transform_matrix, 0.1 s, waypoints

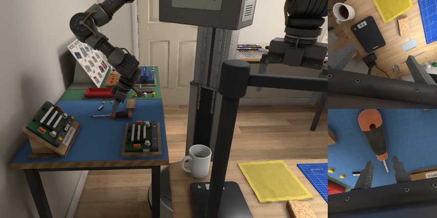R 312 -308 48, 27 -33 -90, 78 63 0, 39. L 398 412 363, 0 0 -100, 0 100 0, 110. Camera 998 479 590, -72 -51 -47, -59 81 2
right matrix: -0.568 0.778 0.269 0.312 0.702 0.629 -0.335 -0.308 -0.429 -0.002 -0.903 0.048; gripper: 0.039
left matrix: -1.000 0.000 -0.001 0.398 0.000 1.000 0.000 0.412 0.001 0.000 -1.000 0.363; gripper: 0.110

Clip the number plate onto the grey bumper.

right matrix: -0.374 0.924 0.083 0.305 0.902 0.383 -0.199 -0.330 -0.216 0.001 -0.976 0.067; gripper: 0.025
left matrix: -1.000 -0.008 0.000 0.398 -0.008 1.000 0.000 0.412 0.000 0.000 -1.000 0.363
